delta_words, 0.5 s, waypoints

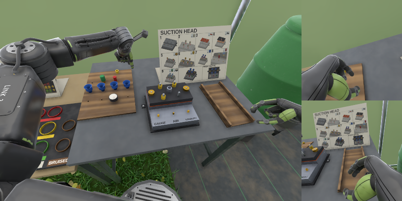R 420 405 275, -71 70 9, 10 -2 99, 37, tips 15 21 124, 23 73 125, 7 73 125, -10 40 66, -21 39 59. L -116 392 611, 15 98 9, 49 1 -87, 16, tips 15 -25 124, 15 -69 126, 6 -44 74, -10 -40 66, -21 -39 60. Base. Head 10 49. Camera 510, 0 75 66, 100 0 0

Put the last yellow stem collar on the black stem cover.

R right 0 open 1t500500500m500500500r500500500l499500499 L left 109 down 45 away 69 tipaway 2 ccw 2 tipright 4 close 1t500500500i500501500m500500500r500500500l500500500 B500500500
